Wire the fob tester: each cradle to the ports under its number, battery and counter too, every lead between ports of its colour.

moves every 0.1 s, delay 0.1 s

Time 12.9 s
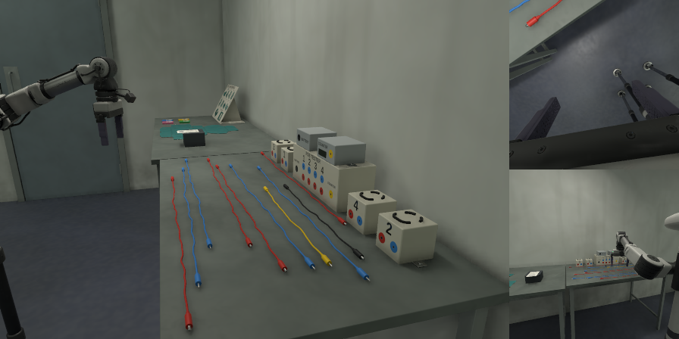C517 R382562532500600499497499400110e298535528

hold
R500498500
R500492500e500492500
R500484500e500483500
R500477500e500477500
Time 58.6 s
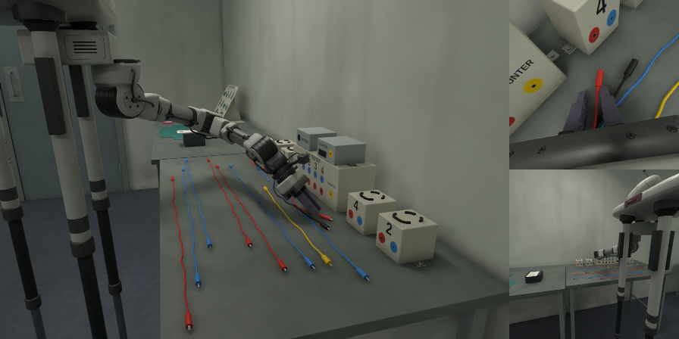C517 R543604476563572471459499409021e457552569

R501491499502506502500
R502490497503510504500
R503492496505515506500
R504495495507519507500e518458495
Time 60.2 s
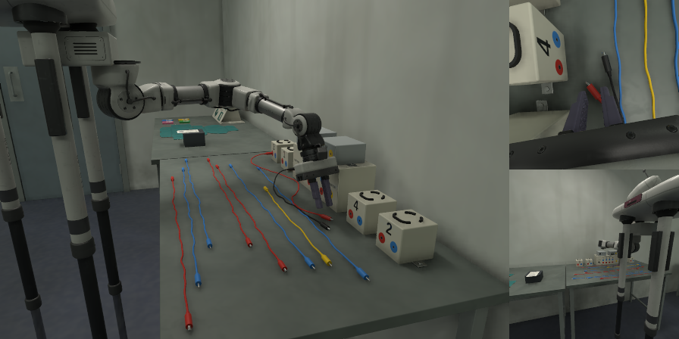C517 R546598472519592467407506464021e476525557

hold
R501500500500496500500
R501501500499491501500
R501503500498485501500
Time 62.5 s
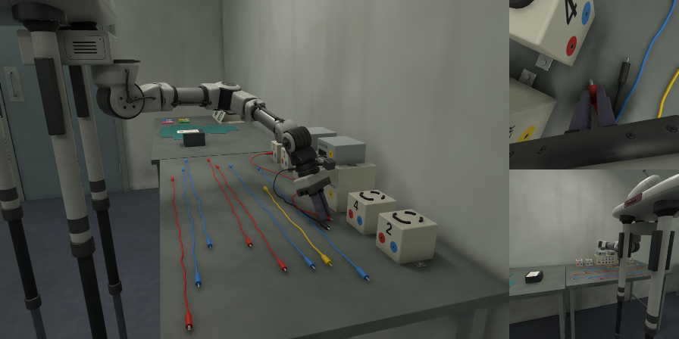C517 R547606471533591473437499423010e476527557

R499472500500498500500e499481501
R497466502499496500500e496478504
R494464506499494500500
R486468514500490500500
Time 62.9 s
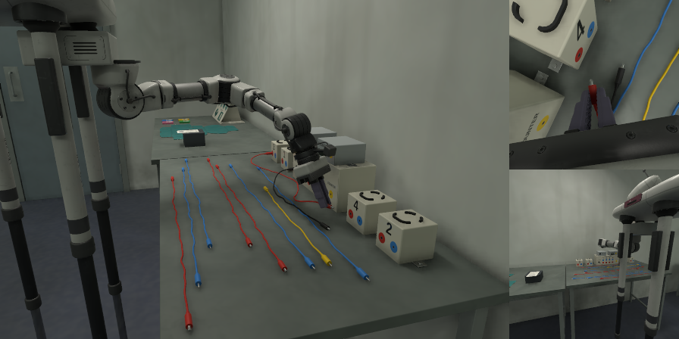C517 R547595472534590474440500420010e475520558

R477475520500486500500
R469484529500482499500
R465490536500479499500e469484528
R468495542499477499500e467487527
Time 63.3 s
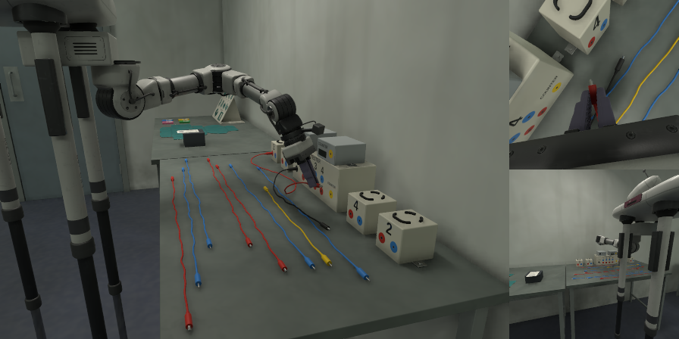C517 R536583482540590483460500408010e463510569

R475499546499476499500e469490522
R485504549500476499500
R494507549500476499500
R501511545500479499500
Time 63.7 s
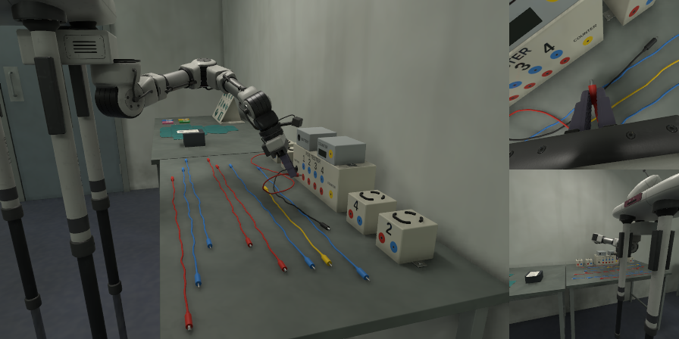C517 R527583502545589497495500400010e451509578

R505515537501482499500e492507506
R510520526501486499500e501509501
R512524516500490499500e507515498
R512525509500494500500e509517497
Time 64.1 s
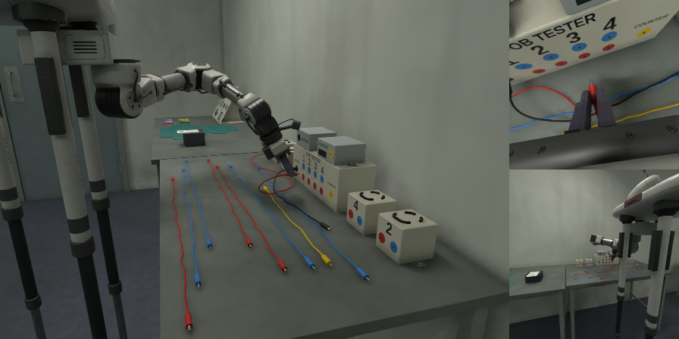C517 R529589515546588508517500402010e449512579

R511522505500497500500e509515496
R508517502500498500500
R505510501
R502505500
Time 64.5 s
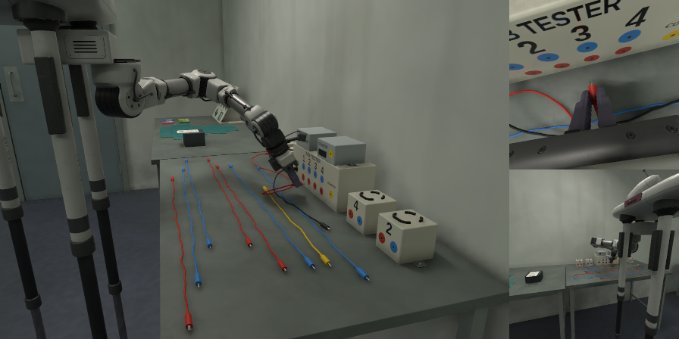C517 R534598518545588511524500403010e453518578

hold
hold
hold
hold
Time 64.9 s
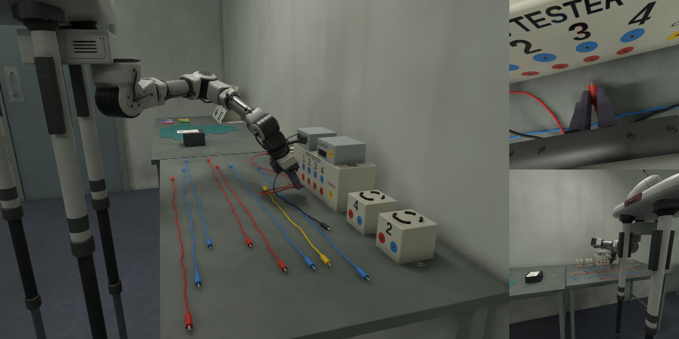C517 R534600518545588511524500403010e453519578

R504500500
R507500500500499499500
R511500499
R513499499
R513499500
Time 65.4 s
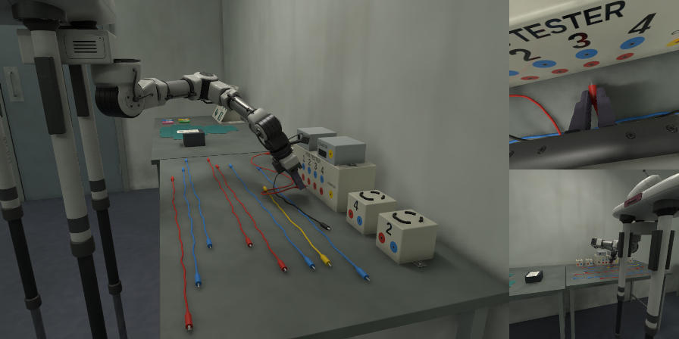C517 R537600518546588512525500403010e454520577

R511500501
R509500502e504499497
R508500502e504497497
R508500503
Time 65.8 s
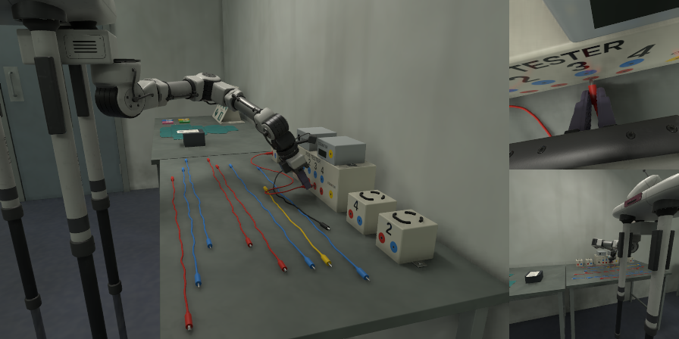C517 R543600518546588511525500403010e457520575

R509500503
R510500503
R511500503
hold
